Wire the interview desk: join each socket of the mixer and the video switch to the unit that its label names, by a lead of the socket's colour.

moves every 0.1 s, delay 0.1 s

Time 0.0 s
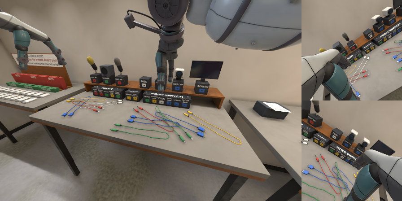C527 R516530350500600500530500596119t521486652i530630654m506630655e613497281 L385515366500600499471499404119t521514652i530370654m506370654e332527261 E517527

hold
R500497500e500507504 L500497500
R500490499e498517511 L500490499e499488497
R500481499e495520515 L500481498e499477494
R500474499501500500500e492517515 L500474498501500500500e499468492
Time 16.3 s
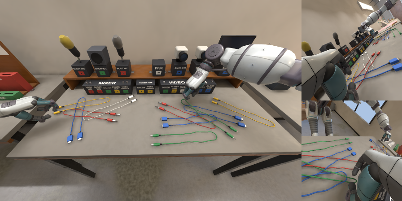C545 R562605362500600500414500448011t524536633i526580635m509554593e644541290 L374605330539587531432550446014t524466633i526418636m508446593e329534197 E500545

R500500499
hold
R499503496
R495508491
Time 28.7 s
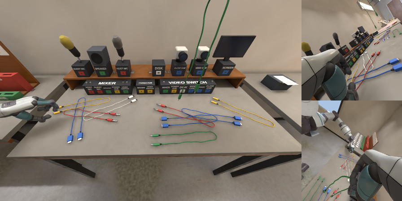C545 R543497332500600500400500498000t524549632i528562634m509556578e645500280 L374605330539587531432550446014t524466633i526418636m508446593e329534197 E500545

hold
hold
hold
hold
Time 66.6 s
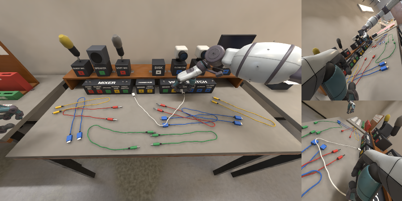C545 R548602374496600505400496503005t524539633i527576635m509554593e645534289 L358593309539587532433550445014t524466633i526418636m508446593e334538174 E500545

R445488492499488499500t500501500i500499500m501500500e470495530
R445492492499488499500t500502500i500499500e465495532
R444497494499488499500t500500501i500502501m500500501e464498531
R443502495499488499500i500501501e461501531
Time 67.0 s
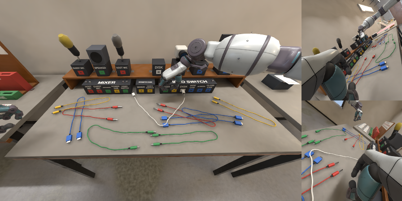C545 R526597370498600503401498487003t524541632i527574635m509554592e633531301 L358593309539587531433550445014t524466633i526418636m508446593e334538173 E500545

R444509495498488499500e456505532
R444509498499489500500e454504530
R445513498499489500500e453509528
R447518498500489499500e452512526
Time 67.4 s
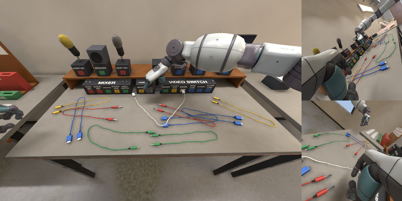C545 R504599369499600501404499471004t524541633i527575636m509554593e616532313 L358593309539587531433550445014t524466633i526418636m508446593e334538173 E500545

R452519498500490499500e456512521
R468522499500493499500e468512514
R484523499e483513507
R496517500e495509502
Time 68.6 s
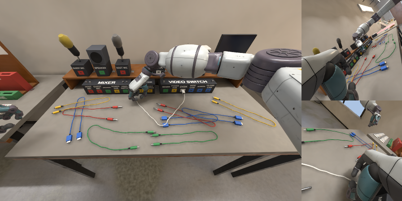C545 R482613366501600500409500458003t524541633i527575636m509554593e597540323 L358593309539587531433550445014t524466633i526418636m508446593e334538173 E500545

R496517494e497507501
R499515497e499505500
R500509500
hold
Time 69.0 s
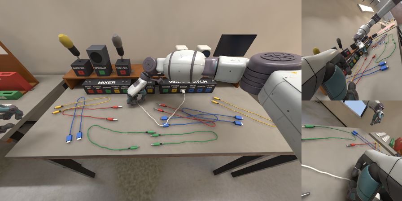C545 R480619363501600500409501458003t524541633i527575636m509554593e596542323 L358593309539587531433550445014t524466633i526418636m508446593e334538173 E500545

hold
Rt500502500i500499500
Rt500505500i500496500
hold
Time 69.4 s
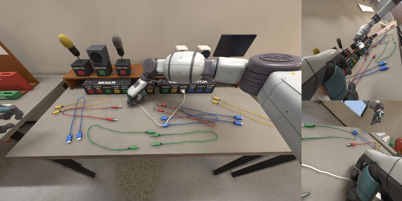C545 R480620363500600500409500458002t524542633i527574635m509554593e595543323 L358593309539587531433550445014t524466633i526418636m508446593e334538173 E500545

R501501500t500504500i500496501
Rt500503500i500496501
Rt500503500
Rt500503500i501496501
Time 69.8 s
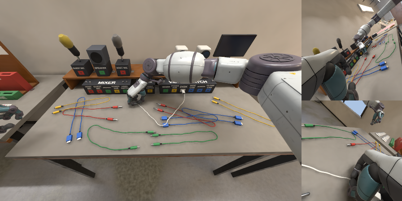C545 R480620363500600500409500458000t524546633i527570635m509554593e596543323 L358593309539587531433550445014t524466633i526418636m508446593e334538173 E500545

Rt500504500i501496500
Rt500504500i501496500
Rt500504500i500496500
Rt500503498i500497498
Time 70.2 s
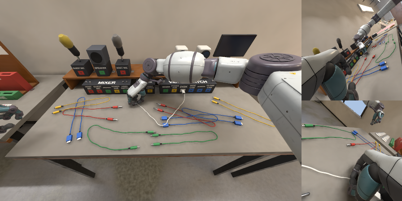C545 R480620363500600500409500458000t525549634i528566636m509554593e596543323 L358593309539587532433550445014t524466633i526418636m508446593e334538173 E500545

Rt501511494i502489494m500500497
Rt503519488i504482488m500499496
Rt503521487i504480487
Rm500500496
R501498499m500500496
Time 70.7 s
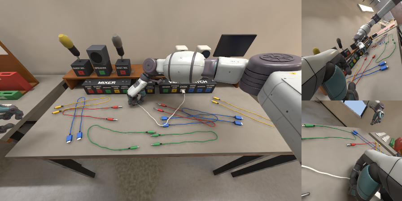C545 R480620363500600500409500458000t525550634i528566635m509553589e596543323 L358593309539587531433550445014t524466633i526418636m508446593e334538173 E500545

R502492495m500500496
R503491484500501500500m500500496
R506497470500502500500m500500496e520492492
R507505463500502500500m500500496e522494491
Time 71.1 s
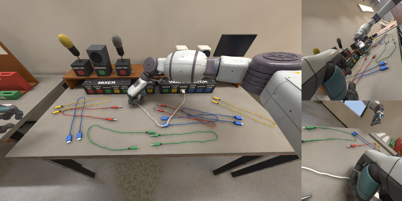C545 R481617360500600500409500458000t524550634i528565636m509554584e598542322 L358593309539587531433550445014t524466633i526418636m508446593e334538173 E500545

R507506465500502501500m500501497e521496491
R504505476m500501498
R501502489m500501498
Rm500501498
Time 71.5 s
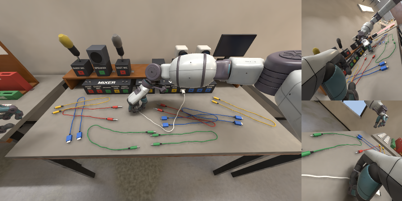C545 R483619347500600501408500461000t524550634i528565636m509555580e605540319 L358593309539587532433550445014t524466633i526418636m508446593e334538173 E500545

hold
hold
hold
Rt503520488i504482488m500500501
R500500500t502508495i502493495m500499504
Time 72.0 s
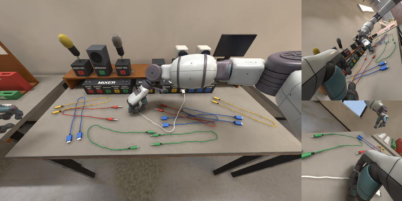C545 R483619347500600500408500461000t524550634i528565636m509556578e606540319 L358593309539587531433550445014t524466633i526418636m508446593e334538173 E500545

Rt500487501i498514501m500498509
Rt499474503i496527503m500500508
Rt498472504i496526503m500500508
Ri497522502m500500507
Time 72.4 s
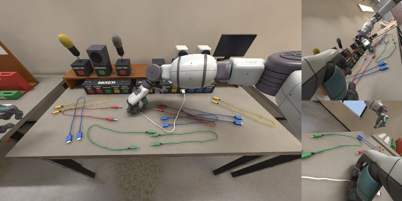C545 R483619347500600500408500461013t524534635i526582637m509554587e606540319 L358593309539587531433550445014t524466633i526418636m508446593e334538173 E500545

Rt500488501i498514501m500500505
Rt501491501i498510501
R501501500t501493500
R501494500t500495500
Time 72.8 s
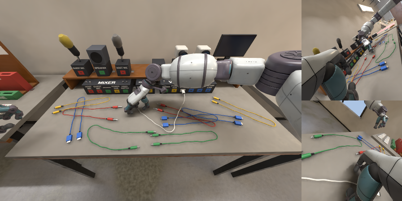C545 R483619347500600500408500461036t523520636i523598638m509554593e606540319 L358593309539587532433550445014t524466633i526418636m508446593e334538173 E500545

R501487501t500498500i499502501
R504480505500502500500t500503500i500497500
R509478510500503499500t500508497i501493497e508486496
R519481519500505499500t501511497i502489497e512486494
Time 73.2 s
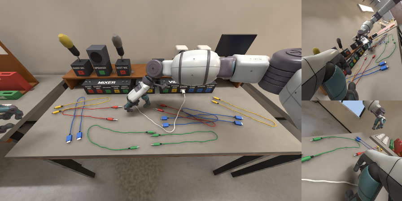C545 R484613348500600500407500462038t524518636i523599639m509554593e607538318 L358593309539587531433550445014t524466633i526418636m508446593e334538173 E500545

R524485525500507500500t500511497i502488497e515490492
R525489526500508500500t500510499i501488499e515496492
R518491519500506500500i501494500e512496493
R510496510t500499501i500499500e505497497
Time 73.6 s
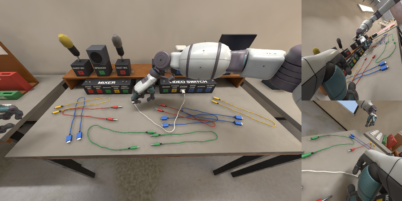C545 R493607357500600500404500471018t524531633i525584635m509554593e612534315 L358592309539587532433550445014t524466633i526418636m508446593e334538173 E500545

R503498504500501500500t501500499i501493498m500500498
Rt500497500i500499500m500500501
Rt500502499i500499500m500500501
Rt500503499i500498500m500500501
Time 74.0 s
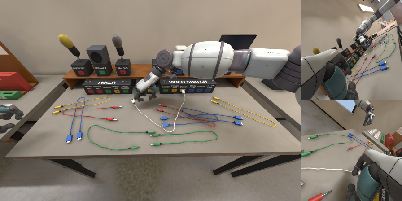C545 R494606359500600500404500472016t524531633i526581635m509554592e614533315 L358593309539587531433550445014t524466633i526418636m508446593e334538173 E500545

R492499503500498500500t500501500i500499500
R480498509501495500500t500503500
R467498515501492500500t500504499i500497499m500500498e463504519
R460499520501490500500t500502500i500501500m499500500e453505522
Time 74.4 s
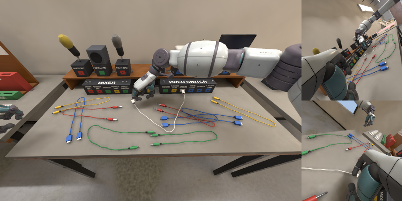C545 R489606361500600501405500468013t524534633i526580635m509554593e610534317 L358593309539587531433550445014t524466633i526418636m508446593e334538173 E500545

R466506517501491500500m500500501e460508517
R480516510m500500501e476511509
R494517503501498500500e493510502
Re499505500
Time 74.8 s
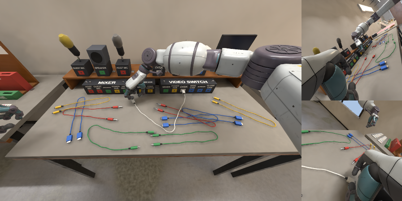C545 R478610366500600501409500459012t524535633i526581635m509554593e595537323 L358593309539587531433550445014t524466633i526418636m508446593e335538173 E500545

hold
R500499500
hold
hold
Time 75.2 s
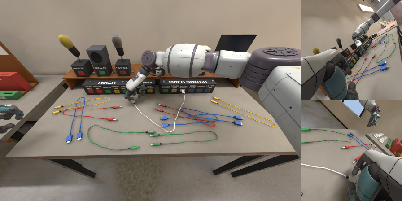C545 R478611367500600502409500459012t524535633i526581635m509554593e594539324 L358593309539587531433550445014t524466633i526418636m508446593e334538173 E500545

hold
hold
hold
R500501499
R496505494
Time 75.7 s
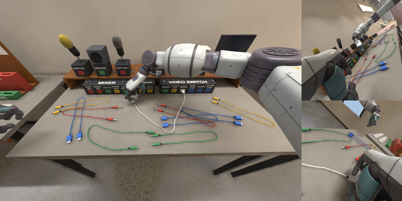C545 R478611367500600502409501459012t524535633i526581635m509554593e594539324 L358593309539587531433550445014t524466633i526418636m508446593e334538173 E500545

R492511489
R491515487
R493516490e497506501
R496516495e499506500
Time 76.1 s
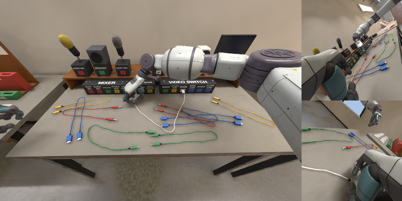C545 R476614363500600502409501459012t524535633i526581635m509554593e594541324 L358593309539587531433550445014t524466633i526418636m508446593e334538173 E500545

R498514498e499506500
R500509500e500505500
Re500501500
hold
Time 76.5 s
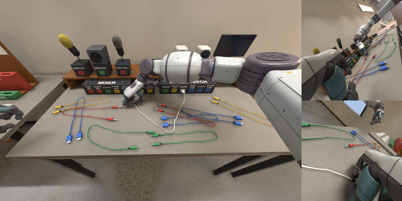C545 R475620362500600502409500459012t524535633i526581635m509554593e593542324 L358593309539587531433550445014t524466633i526418636m508446593e334538173 E500545

Rt500501500i500499501
Rt500505500i500496500
hold
Ri501495500
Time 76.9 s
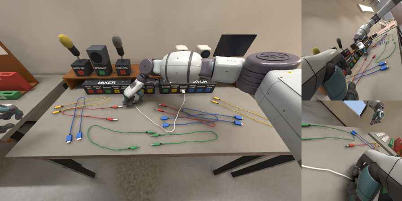C545 R475619362500600502409500459010t524537633i526580635m509554593e593542324 L358593309539587531433550445014t524466633i526418636m508446593e334538173 E500545

Ri501496500
Ri501496500
Rt500502500i500496500
Rt500503500i500496500
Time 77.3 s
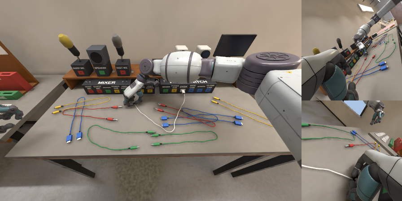C545 R475620362500600502409500459004t524540633i527574635m509554593e593542324 L358593309539587531433550445014t524466633i526418636m508446593e334538173 E500545

Rt500504500i500496501
Rt500504500i501496501
Rt500504500i501496501
Rt500504500i501496500
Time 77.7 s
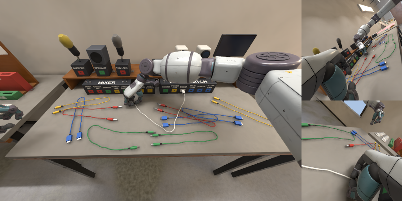C545 R475619362500600502409500459000t524544633i527569635m509554593e593542324 L358593309539587531433550445014t524466633i526418636m508446593e334538173 E500545

Rt500504500i500497500
Rt500501499i500498499
Rt500503498i500496498m500500497
Rm500500496
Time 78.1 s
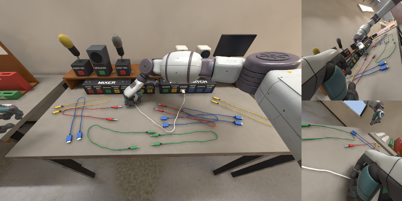C545 R475619362500600502409500459000t524546634i528567636m509554593e593542324 L358593309539587531433550445014t524466633i526418636m508446593e334538173 E500545

hold
Rm500500497
Rm500500497
hold
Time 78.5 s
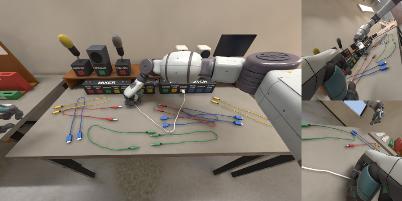C545 R475619362500600502409501459000t524546633i528566635m509555588e593542324 L358593309539587531433550445014t524466633i526418636m508446593e334538173 E500545

R500496500
R500488500
R501475499e504486499
R502463498e506479498
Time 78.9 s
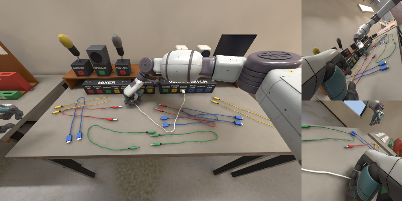C545 R475617362500600502409501459000t524546633i528566635m509555587e593541324 L358593309539587531433550445014t524466633i526418636m508446593e334538173 E500545

R506455495500501501500e511473496
R511450490500502501500
R517449486500503500500
R520448484499503500500e526473487
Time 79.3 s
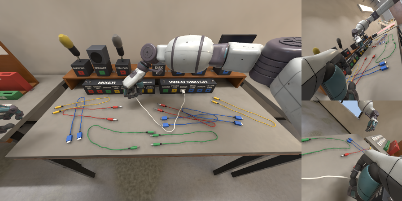C545 R478599359499600502408500460000t524546633i528566635m509555587e598532322 L358593309539587531433550445014t524466633i526418636m508446593e334538173 E500545

R525451485499503500500e529474484
R532455487499504500500e534476480
R541463490500505501500e540482476
R550473492500505501500e543489472
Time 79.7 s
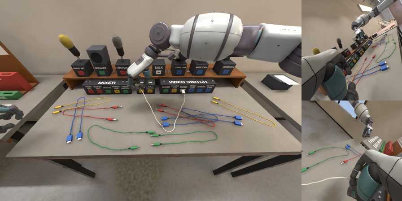C545 R489580353499600503406500465000t524546633i528566635m509555587e610522316 L358593309539587532433550445014t524466633i526418636m508446593e335538173 E500545

R555482495499505501500e545495469
R557489499499506500500e543499468
R558496501499506500500e543504466
R558500501500506500500e541508465
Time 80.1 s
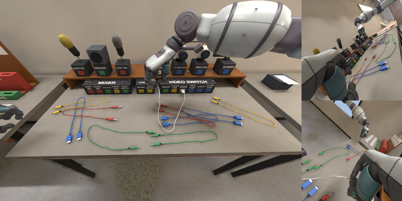C545 R511572352497600503404498473000t524546633i528566635m509555587e628518303 L358593309539587532433550445014t524466633i526418636m508446593e334538173 E500545

R558499502500506500500e537506465
R559501501500506500500e535508464
R559500502500506500500e533507463
R558500502500507500500e531506462
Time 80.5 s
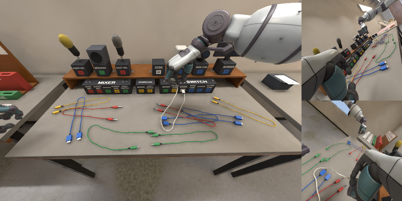C545 R534572352497600504402497481000t524546633i528566635m509555587e644521289 L358593309539587532433550445014t524466633i526418636m508446593e334538173 E500545

R555502506500508500500e525506467
R552505511500510501500e521506470
R528509519500511501500
R492512525501510501500
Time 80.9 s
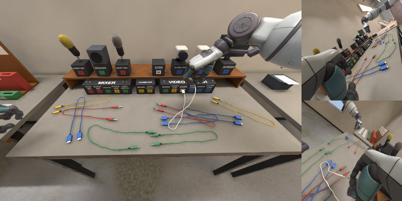C545 R556574355495600504400496493000t524546633i528566635m509555587e655525275 L358593309539587532433550445014t524466633i526418636m508446593e334538173 E500545

R460514528501508500500
R447513528501507500500e474495537
R446512527501507500500e470493537
R447511526501507500500e469495536
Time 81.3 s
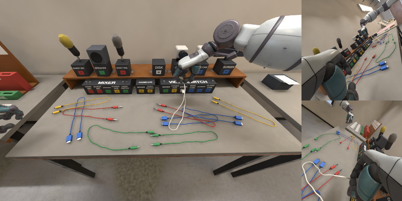C545 R542579366495600505400495505000t524546633i528566635m509555587e649525283 L358593309539587531433550445014t524466633i526418636m508446593e335538173 E500545

R448512525502507501500e467499536
R448512526502506501500e466499534
R454512527502505501500e468500530
R465509528501504501500e470499526
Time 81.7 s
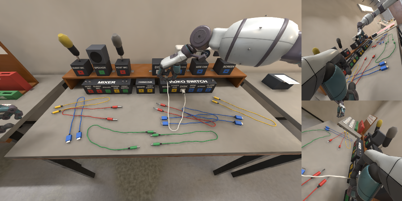C545 R522583376496600506401495513000t524546633i528566635m509555587e636523297 L358592309539587531433550445014t524466633i526418636m508446593e334538173 E500545

R480509527
R491506525
R498505518
R499501509
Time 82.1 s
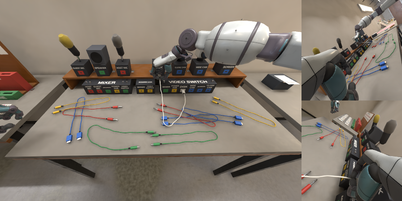C545 R515587387495600506401494516000t524546633i528566635m509555587e626525306 L358593309539587531433550445014t524466633i526418636m508446593e334538173 E500545

hold
hold
R500500500501501500500
hold
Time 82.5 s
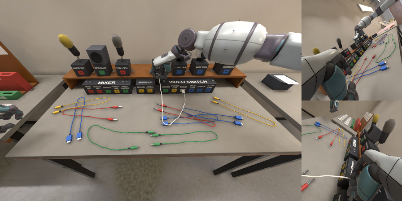C545 R515587388495600507401494516000t524546633i528566635m509555587e625526307 L358593309539587531433550445014t524466633i526418636m508446593e334538173 E500545

hold
R500501505
R500501511
R500501513
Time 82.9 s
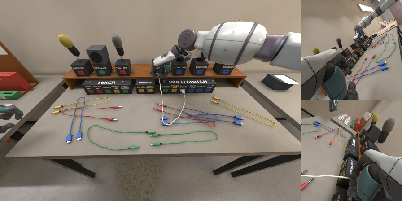C545 R515587389495600508402494517000t524546633i528566635m509555587e625526307 L358593309539587532433550445014t524466633i526418636m508446593e334538173 E500545

R500500511
R499499509e495498503
R499498508
hold
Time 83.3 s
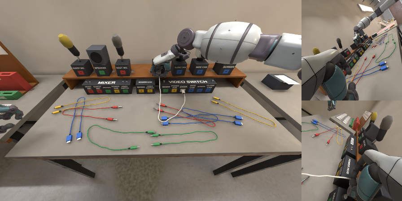C545 R515588393495600507402494517000t524546633i528566635m509555587e622527309 L358593309539587531433550445014t524466633i526418636m508446593e334538173 E500545

hold
hold
hold
R501500507
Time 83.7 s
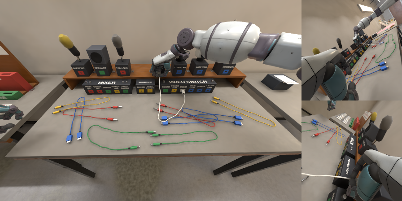C545 R515587394495600508402494517000t525546633i528566635m509554586e622526309 L358593309539587532433550445014t524466633i526418636m508446593e334538173 E500545

R501499511m500500501
R502499514
R502499517
R503499518
